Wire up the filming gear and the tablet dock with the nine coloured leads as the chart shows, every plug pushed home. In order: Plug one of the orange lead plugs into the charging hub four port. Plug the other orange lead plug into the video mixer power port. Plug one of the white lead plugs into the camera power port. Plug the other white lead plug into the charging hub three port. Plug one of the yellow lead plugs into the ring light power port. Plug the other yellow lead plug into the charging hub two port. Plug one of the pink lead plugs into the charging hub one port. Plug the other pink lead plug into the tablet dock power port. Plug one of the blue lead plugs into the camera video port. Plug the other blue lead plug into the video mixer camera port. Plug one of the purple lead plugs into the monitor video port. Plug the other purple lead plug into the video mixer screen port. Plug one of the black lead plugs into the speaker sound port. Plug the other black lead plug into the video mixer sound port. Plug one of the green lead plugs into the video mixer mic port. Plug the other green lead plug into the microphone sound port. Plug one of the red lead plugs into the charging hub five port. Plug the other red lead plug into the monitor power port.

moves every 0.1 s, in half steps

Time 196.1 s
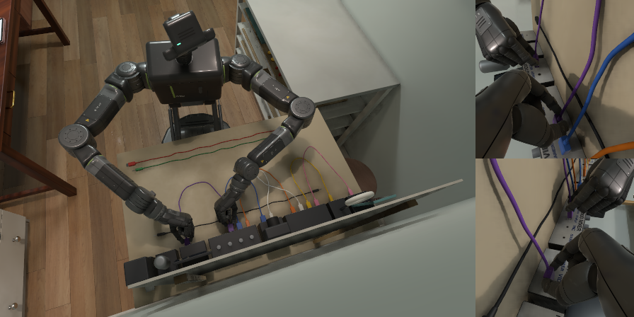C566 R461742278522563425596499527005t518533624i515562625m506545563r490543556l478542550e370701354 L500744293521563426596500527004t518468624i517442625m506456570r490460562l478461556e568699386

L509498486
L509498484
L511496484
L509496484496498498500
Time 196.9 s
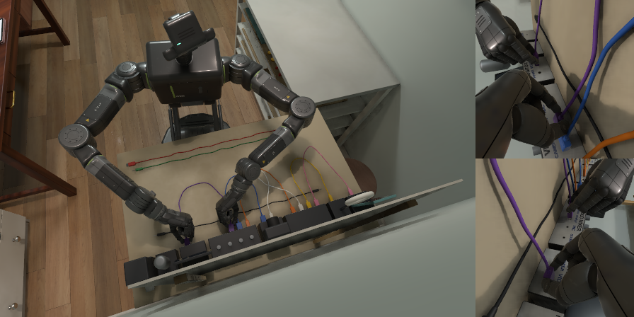C566 R461742278522562425596499527005t518533624i515562625m506545563r490543556l478542550e370701354 L501744292520562424597500525004t520468624i516440625m506456570r490460562l478461556e569699387

L513494484502506500500
L511494484504500500500
L507494486502494500500t496493499i501509498
L503498486500490500500
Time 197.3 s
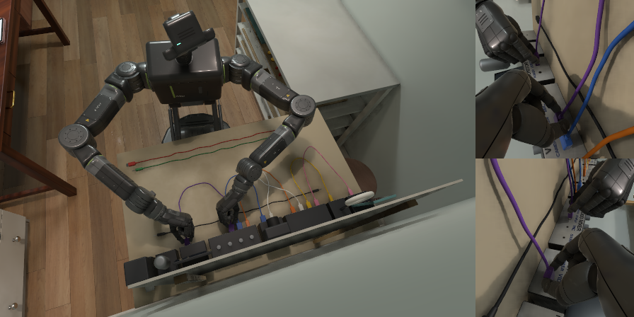C566 R461742278522562425596498527005t518533624i515562625m506545563r490543556l478542550e370701354 L501743292520564426596499526004t520467624i516440626m506456570r490460562l478461556e569697387

L503500486496492500500
L507500486494498498500
L509500486496502498500
hold
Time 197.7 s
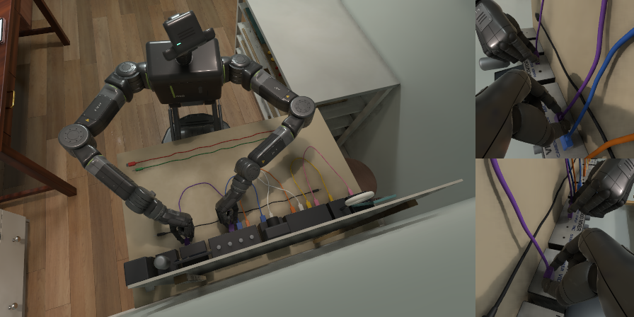C566 R461742278522562425596499527005t518533624i515562625m506545563r490543556l478542550e370701354 L501743292522563426596499528005t520468625i516441626m506457570r490460562l478461556e568698386

L509500486498502500500
hold
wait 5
Lt495491497i501507497
L511502486496502500500
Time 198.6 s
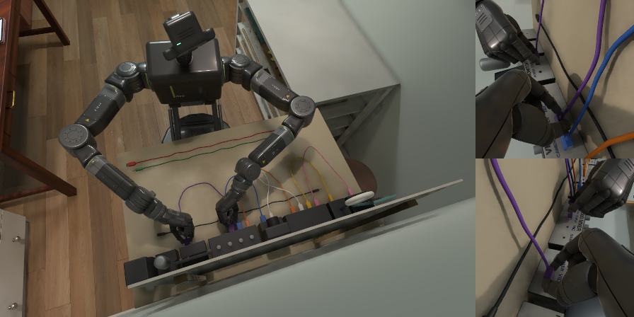C566 R461742278522562425596499527005t518533624i515562625m506545563r490543556l478542550e370701354 L501743292521563426596499527004t521468625i516441626m506457570r490460562l478461556e568698386

L511502486492506498500
L513502486492508498500
L513500486500510500500
L511498484506506502500t494493499i501509498
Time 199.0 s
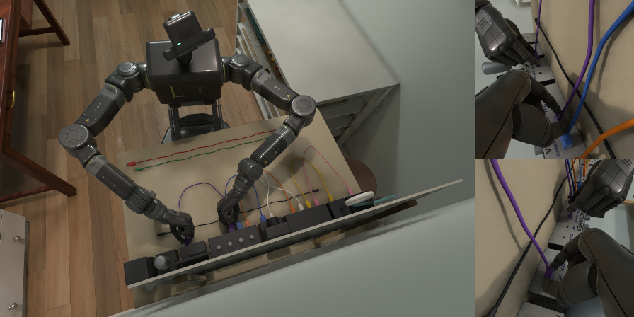C566 R461742278522562425596499527005t518533624i515562625m506545563r490543556l478542550e370701354 L501743292517562423598499522003t521466624i516439625m506456570r490460562l478461556e569697387

L509496484508498502500
L505496484506490502500
L503496484502486500500
L501500486496486498500
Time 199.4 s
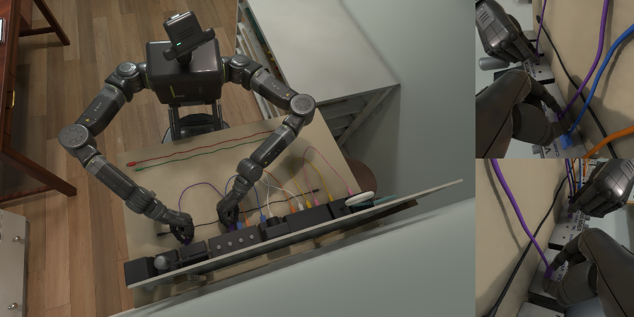C566 R461742278522562425596499527005t518533624i515562625m506545563r490543556l478542550e370701354 L501743292520566428596499527004t521467625i516439626m506457570r490460562l478461556e568695386

L503502486492488498500
L505502486490494498500t495491497i501507498
L507502486488500498500
L509502486492504498500
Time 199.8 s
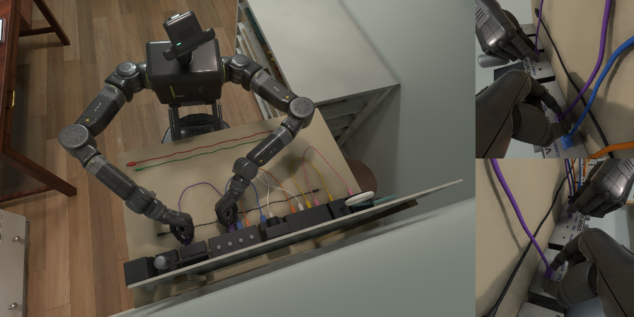C566 R461742278522562425596499527005t518533624i515562625m506545563r490543556l478542550e370701354 L501743292525562425595499531005t521469625i516441626m506457570r490460562l478461556e568699386

L511500486500508500500
L511498484504506502500
hold
Lt494493498i500509497
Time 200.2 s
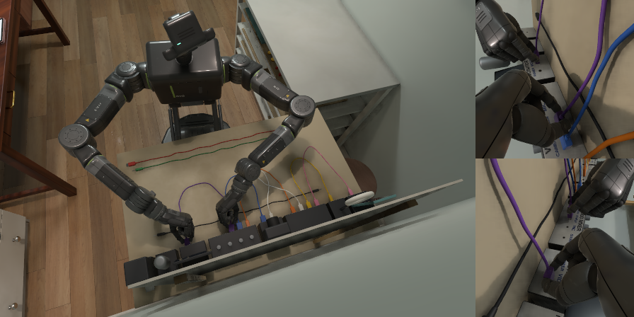C566 R461742278522562425596499527005t518533624i515562625m506545563r490543556l478542550e370701354 L501743291522563426596500528004t521468624i516440626m506457570r490460562l478461556e568697386

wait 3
L509498486
hold
hold
L511500486496504498500
L511502486492508498500
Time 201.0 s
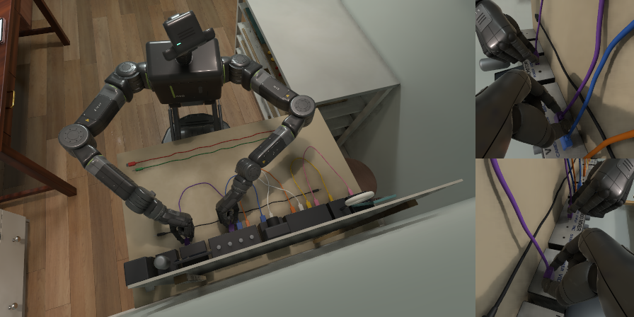C566 R461742278522562425596498527005t518533624i515562625m506545563r490543556l478542550e370701354 L501743292521562425597499526005t521468624i516440625m506457570r490460562l478461556e568697386

L513502486492508498500
L513500484500508500500
L513496484506506502500
L509494484508498502500
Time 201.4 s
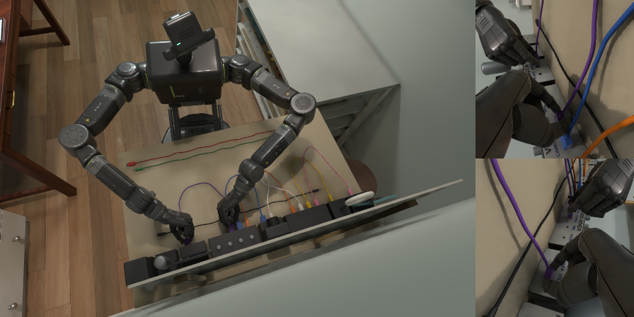C566 R461742278522562425596498527005t518533624i515562625m506545563r490543556l478542550e370701354 L501743292517564425598500521004t522467624i515439626m506456570r490460562l478461556e568694387

L507496484506490502500
L503496484502486500500
L503500486496486498500
L503500486492488498500
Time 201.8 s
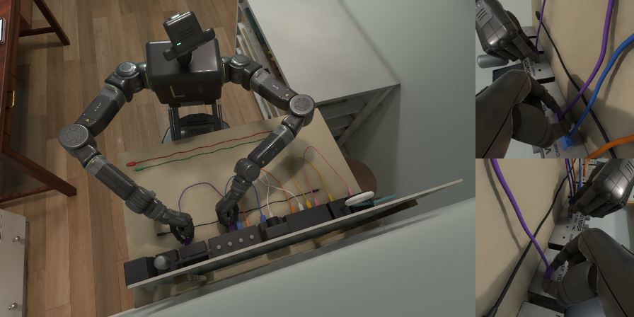C566 R461742278522562425596499527005t518533624i515562625m506545563r490543556l478542550e370701354 L501743291523565428595499530005t521469624i516440625m506456570r490460562l478461556e567695386

L505502486490494498500t495491498i501507498
L507502486488500498500
L511502486492504498500
L511500486500508500500
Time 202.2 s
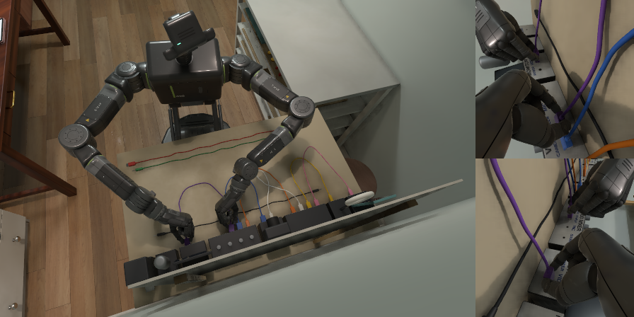C566 R461742278522562425596499527005t518533624i515562625m506545563r490543556l478542550e370701354 L501743291524561425596499529005t521469624i516440625m506456570r490460562l478461556e568698386

L511498484
L511498484500504502500
hold
L509500484498500500500
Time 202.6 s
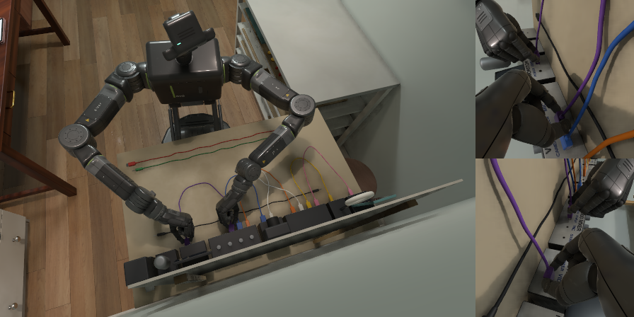C566 R461742278522562425596499527005t518533624i515562625m506545563r490543556l478542550e370701354 L501743291521563425596500527005t522468624i516440626m506456570r490460562l478461556e568696386

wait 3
L509498486
hold
Lt494492498i501509497
L509500484496502498500
L509502486492506498500
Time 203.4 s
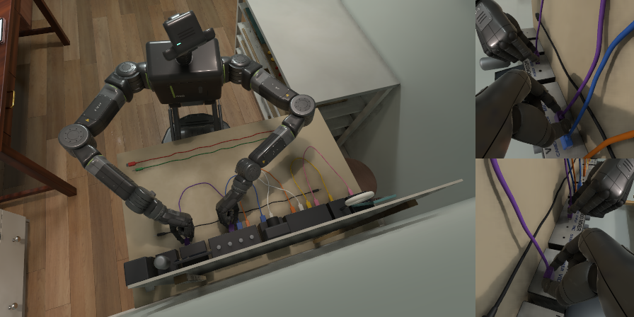C566 R461742278522562425596499527005t518533624i515562625m506545563r490543556l478542550e370701354 L501743291521563425596499527005t522468624i516440625m506456570r490460562l478461556e568696386

L511502486494510498500
L513500484500510500500
L511498484506504502500
L509496484508498502500
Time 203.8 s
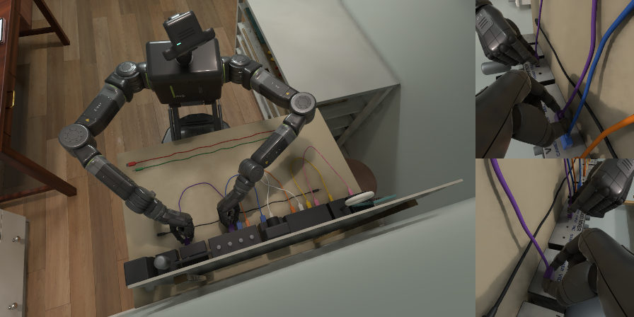C566 R461742278522562425596499527005t518533624i515562625m506545563r490543556l478542550e370701354 L501743291517562424598499521004t523467624i516439626m506456570r490460562l478461556e568693387

L505496484506492502500
L503496484502486500500
L501498486496486500500
L501502486492488498500
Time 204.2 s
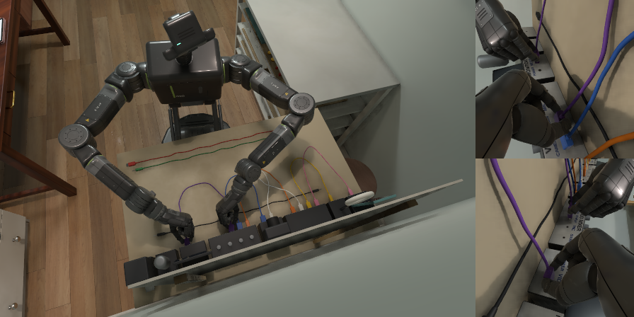C566 R461742278522562425596499527005t518533624i515562625m506545563r490543556l478542550e370701354 L501743291522565428596499529005t522468624i516440625m506456570r490460562l478461556e567693385

L505504486488494498500t494491498i501507498
L507502486488500498500
L509502486492504498500
L511500486500508500500
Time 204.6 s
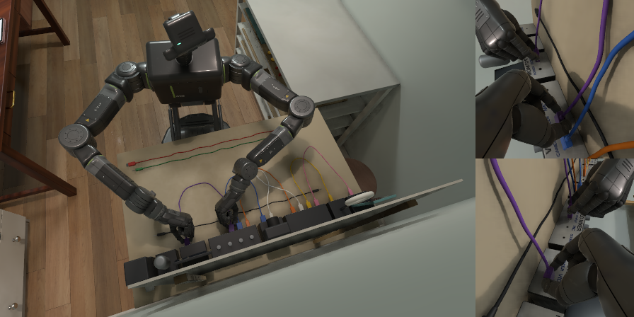C566 R461742278522562425596499527005t518533624i515562625m506545563r490543556l478542550e370701354 L501743291524561425595499530005t522469624i516441625m506456570r490460562l478461556e568697386

L511498484504508500500t494491498i501508498
hold
hold
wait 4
L509500486
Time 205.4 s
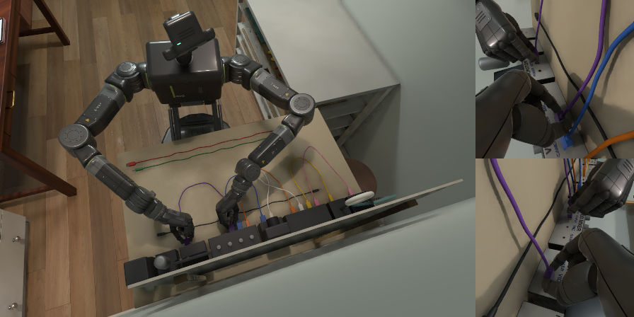C566 R461742278522562425596499527005t518533624i515562625m506545563r490543556l478542550e370701354 L501743291522563426596499527005t523468624i516440626m506456570r490460562l478461556e567694386

L509500486496502500500
L511502486492506500500
L511502486492510500500
L513500486500510500500
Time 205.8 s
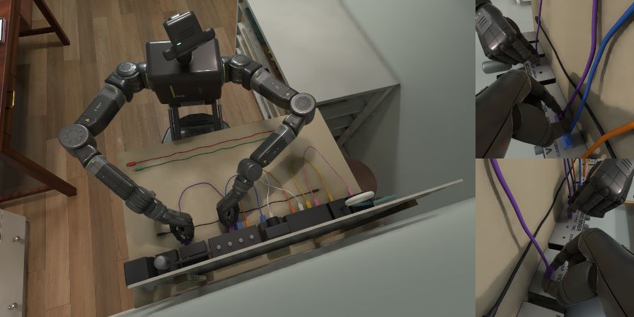C566 R461742278522562425596499527005t518533624i515562625m506545563r490543556l478542550e370701354 L501743291518561423597500522004t523467624i516439626m506456570r490460562l478461556e568694387

L511498484506504500500
L507496482508498502500
L505496484506492502500
L503498484502486500500
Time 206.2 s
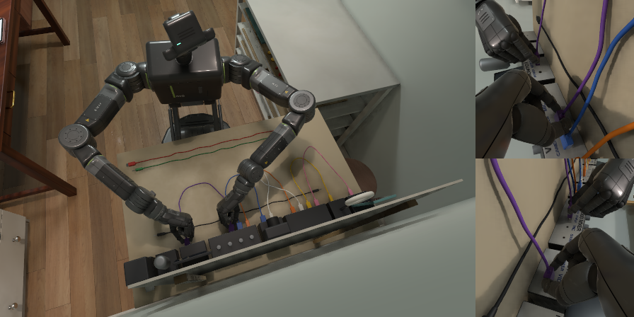C566 R461742278522562425596499527005t518533624i515562625m506545563r490543556l478542550e370701354 L501743291519566427597499525004t523467624i516439626m506456570r490460562l478461556e567690386

L501500486496486498500
L501502486492488498500
L505502486488494498500
L507504486488500498500t494490497i501507498
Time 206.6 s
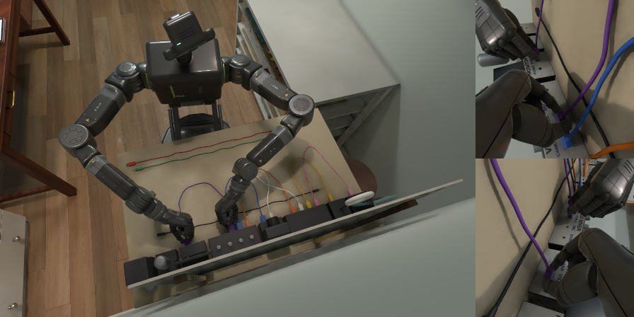C566 R461742278522562425596499527005t518533624i515562625m506545563r490543556l478542550e370701354 L501743291525562426595499531005t522469625i516441625m506457570r490460562l478461556e567694385

L509502486492504498500
L511500484500508500500
L511498484504508502500
Lt493492498i500508497
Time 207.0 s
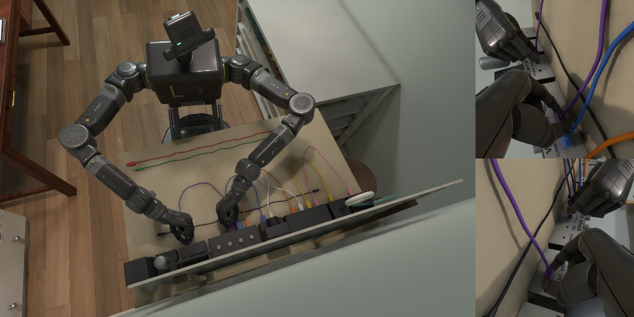C566 R461742278522562425596499527005t518533624i515562625m506545563r490543556l478542550e370701354 L501743291521563425596500527005t523468624i516440626m506457570r490460562l478461556e567693386

hold
hold
L507500484498498500500
L507498486498496500500
L505498486
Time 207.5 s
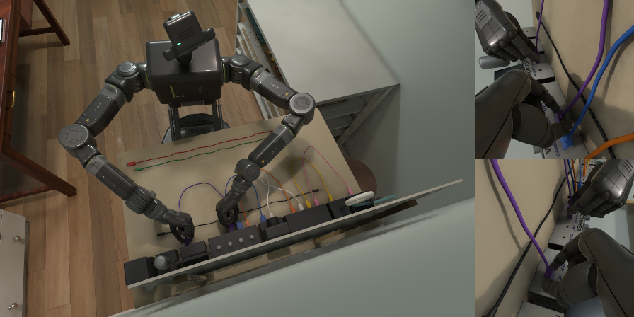C566 R461742278522562425596499527005t518533624i515562625m506545563r490543556l478542550e370701354 L501743291522563426596500528005t523469624i516440625m506456570r490460562l478461556e567693386

L503498484498496500500
L503498484498494500500
L503498486
L503498486496496500500
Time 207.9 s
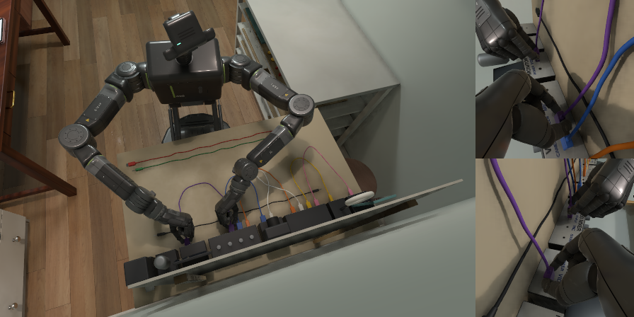C566 R461742278522562425596499527005t518533624i515562625m506545563r490543556l478542550e370701354 L501743291525563427595499531006t522470624i516441625m506456570r490460562l478461556e566694385

L503496486
L503496484498496500500
L501496484
hold
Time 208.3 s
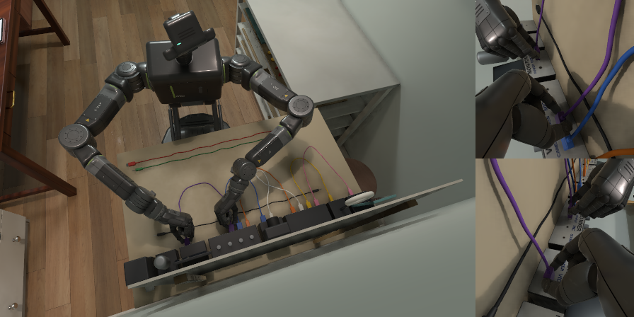C566 R461742278522562425596499527005t518533624i515562625m506545563r490543556l478542550e370701354 L500743291527563427594499534006t523471624i516442625m506457570r490460562l478461556e566695385

L503498486498500500500
hold
hold
L503498486496500500500
hold
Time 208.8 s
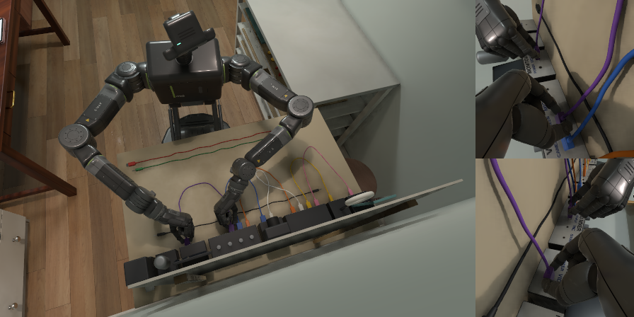C566 R461742278522562425596499527005t518533624i515562625m506545563r490543556l478542550e370701354 L500743291528563427594499535007t523471624i516442625m506457570r490460562l478461556e566695384

hold
Lt493489498i501506499
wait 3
L502500494500500500500t496494499i500503499
L504498492t500500499i500499500
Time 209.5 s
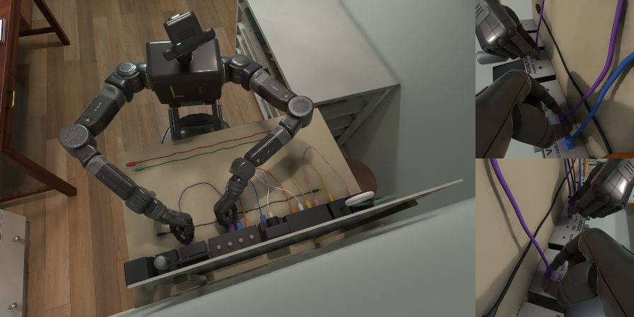C566 R461742278522563425596498527005t518533624i515562625m506545563r490543556l478542550e370701354 L500743291528563428594499535007t522471625i516442625m506457570r490460562l478461556e566695384

L504498494t500501500
L504500500t500502500i500498500
L502502504t499503501i500498500
L502502504t499503500
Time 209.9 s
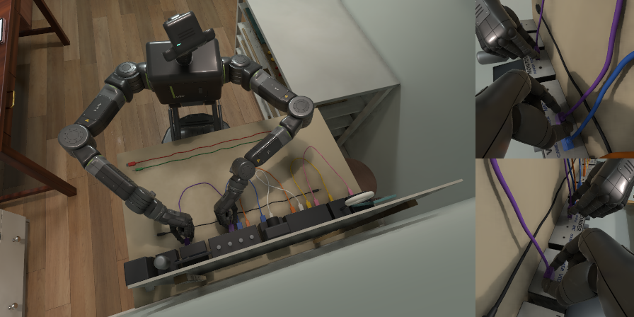C566 R461742277522563425596498527005t518533624i515562625m506545563r490543556l478542550e370701354 L500743291528563427594499535009t523472625i516440625m506456570r490460562l478461556e566695385

L502502506500504500500t499504500
L502500508500506500500
L502500510500508500500t499504501
L502502512500510500500
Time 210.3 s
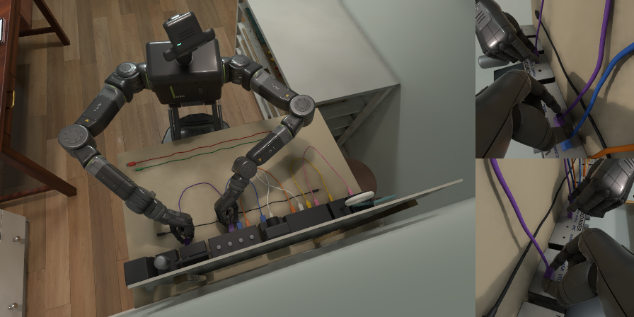C566 R461742277522563425596498527005t518533624i515562625m506545563r490543556l478542550e370701354 L500743293524563426595499531013t522476625i516439625m506456570r490460562l478461556e568695386

L502502510500508500500t500499500
L502502508500506500500t501498500
L500500506t497497500i499497500m500500502r500500502l500500501
Lt495497500i499496500l500500502
